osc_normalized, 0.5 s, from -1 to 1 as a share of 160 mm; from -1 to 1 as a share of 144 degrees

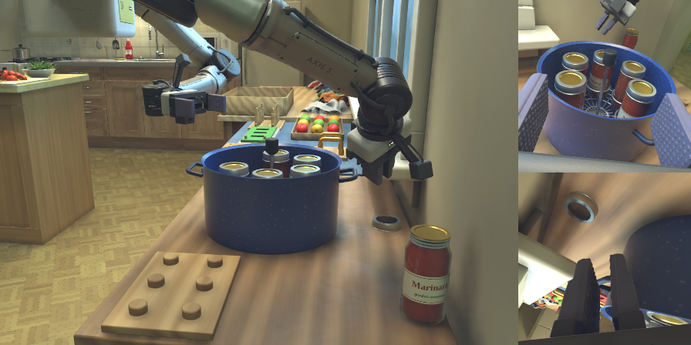R 548 -424 157, 20 50 -84, -84 -35 -41, 13. L 262 -104 229, 68 -74 0, -74 -68 0, 86. Base. Camera 258 -1162 378, 11 95 -28, 99 -12 0

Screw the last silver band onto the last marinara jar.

[0.274, 0.381, -0.266, 0.116, 0.120, -0.196, 0.72, 0.000, 0.000, 0.000, 0.000, 0.000, 0.000, -0.83, 0.000, 0.000, 0.000]
